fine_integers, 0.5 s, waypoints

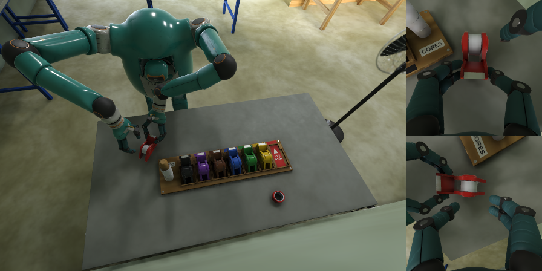R 475 -144 131, 10 16 -98, 91 -41 3, 54, tips 0 -36 145, 12 35 147, -12 35 147. L 428 -75 75, 53 -37 -76, -56 -83 2, 38, tips 0 28 145, 12 -28 146, -12 -27 146. Base. Camera 909 72 879, -49 11 -87, 18 98 3
47497,-14357,13142,-25631,-16536,-2644,5373,0,-3600,14531,1152,3478,14672,-1151,3488,14651,42835,-7466,7454,26481,-7936,9610,3838,0,2805,14468,1152,-2769,14621,-1151,-2718,14624,0,0,0

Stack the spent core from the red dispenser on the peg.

48046,-10912,9483,-26847,-16813,1399,5432,0,-3657,14532,1151,3549,14675,-1152,3523,14655,42786,-7562,3957,25693,-9038,9925,2370,0,411,13664,1151,-785,14028,-1152,-727,14028,5,-18,-2
